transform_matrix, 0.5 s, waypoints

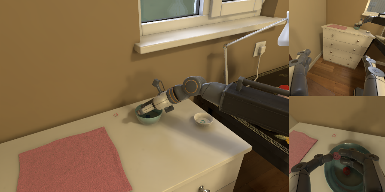R 466 -937 51, 54 -60 -59, -82 -53 -22, 13, tips 0 -17 129, 12 11 131, -12 14 130. L 592 27 82, 20 -94 -27, -97 -23 9, 126, tips 0 75 145, 12 -74 147, -12 -74 147. Camera 727 -340 515, -36 -77 -52, -89 44 -4
right matrix: 0.177 -0.822 0.541 0.466 -0.600 -0.526 -0.603 -0.937 0.780 -0.218 -0.586 0.051; gripper: 0.013; thumb: 0.000 -0.017 0.129; index: 0.012 0.011 0.131; middle: -0.012 0.014 0.130
left matrix: 0.147 -0.968 0.201 0.592 -0.247 -0.233 -0.941 0.027 0.958 0.089 -0.273 0.082; gripper: 0.126; thumb: 0.000 0.075 0.145; index: 0.012 -0.074 0.147; middle: -0.012 -0.074 0.147

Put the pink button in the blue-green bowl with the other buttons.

right matrix: 0.176 -0.822 0.541 0.467 -0.599 -0.526 -0.604 -0.936 0.781 -0.218 -0.585 0.046; gripper: 0.019; thumb: 0.000 -0.020 0.129; index: 0.012 0.016 0.131; middle: -0.012 0.017 0.130
left matrix: 0.146 -0.968 0.202 0.592 -0.246 -0.233 -0.941 0.027 0.958 0.088 -0.273 0.082
